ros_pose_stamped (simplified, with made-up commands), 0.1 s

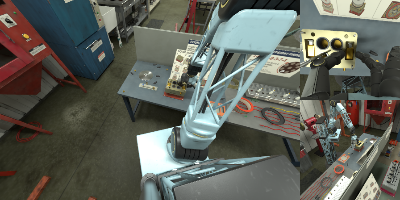R 515 -236 954, 23 -15 -96, -49 -87 2, 30, tips 0 -27 176, 30 121 160, 0 25 178, -30 121 160. Base. Camera 9 188 1614, 54 -12 -83, -22 -98 0
pose: {position: {x: 0.5154, y: -0.2356, z: 0.9536}, orientation: {x: 0.959, y: -0.248, z: 0.131, w: 0.042}}
gripper: {position: 0.0295}
thumb: {thumb_x: 0.0000, thumb_y: -0.0273, thumb_z: 0.1759}
index: {index_x: 0.0303, index_y: 0.1209, index_z: 0.1604}
middle: {middle_x: 0.0000, middle_y: 0.0255, middle_z: 0.1782}
ring: {ring_x: -0.0303, ring_y: 0.1212, ring_z: 0.1602}
base: {forward: 0.0000, left: 0.0000, turn_left: 0.000}

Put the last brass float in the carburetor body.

pose: {position: {x: 0.5046, y: -0.2475, z: 0.9555}, orientation: {x: 0.959, y: -0.248, z: 0.131, w: 0.042}}
gripper: {position: 0.0292}
thumb: {thumb_x: 0.0000, thumb_y: -0.0272, thumb_z: 0.1758}
index: {index_x: 0.0303, index_y: 0.1259, index_z: 0.1555}
middle: {middle_x: 0.0000, middle_y: 0.0256, middle_z: 0.1781}
ring: {ring_x: -0.0303, ring_y: 0.1244, ring_z: 0.1578}
base: {forward: 0.0001, left: 0.0000, turn_left: 0.000}
